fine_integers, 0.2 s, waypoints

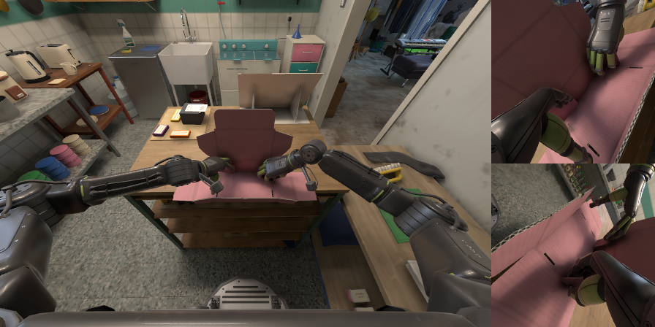R 507 -117 17, 34 -6 -94, -5 100 -8, 14, tips 14 43 122, 23 54 119, 4 90 125, -13 91 122, -27 83 109. L 472 89 57, 13 -8 -99, -85 50 -15, 96, tips 15 12 123, 21 -106 124, 4 -107 125, -12 -106 122, -28 -105 102. Base. Head 0 48. Camera 96 -1 563, 67 0 -74, 0 -100 0
50745,-11690,1734,-852,27926,-1002,1403,1375,4307,12225,2324,5425,11910,414,8993,12491,-1252,9069,12186,-2720,8309,10926,47213,8892,5655,-15212,26507,-2053,9600,1473,1237,12277,2105,-10567,12420,430,-10738,12475,-1240,-10560,12206,-2789,-10497,10183,0,0,0,0,8385

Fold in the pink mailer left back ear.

50718,-12038,-272,-989,28087,-1495,0,1801,6393,11281,2086,4292,11458,487,9670,12666,-1249,9089,12186,-2729,8360,10925,46650,10494,6054,-12597,27819,-2710,9600,1375,1324,12248,2098,-10560,12423,436,-10671,12449,-1262,-10643,12147,-2788,-10494,10187,-8,21,3,0,8385
